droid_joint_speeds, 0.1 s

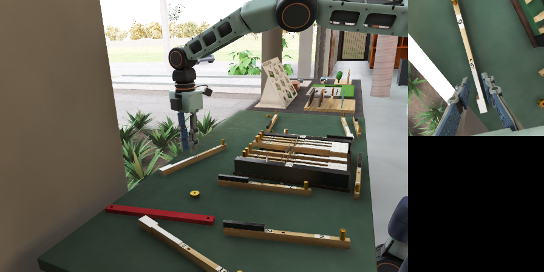R joints -17 75 -34 46 36 66 100, 707 55 57, 1 0 -100, -95 32 0, 29. Torso joints 445. Base. Camera 243 867 405, 42 -85 -32, -90 -43 -5

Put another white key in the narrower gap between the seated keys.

[0.01, 0.09, 0.01, -0.05, 0.02, -0.05, 0.10, 0.79, 0.000, 0.000, 0.000, 0.00]
